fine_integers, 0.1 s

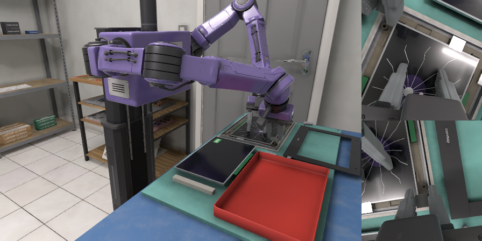R 533 72 61, -3 42 -91, 100 5 -2, 23. L 449 133 38, 12 -41 -91, -96 -28 0, 47. Base. Camera 738 -745 400, -55 76 -35, 81 59 -1
53263,7233,6092,-19312,-20143,-4062,2292,44854,13348,3784,22694,-17019,5050,4711,0,0,0

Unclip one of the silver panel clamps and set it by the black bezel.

58123,7473,5508,-19358,-19986,-4066,0,44874,13347,3460,22689,-17041,5011,4731,-6,0,1
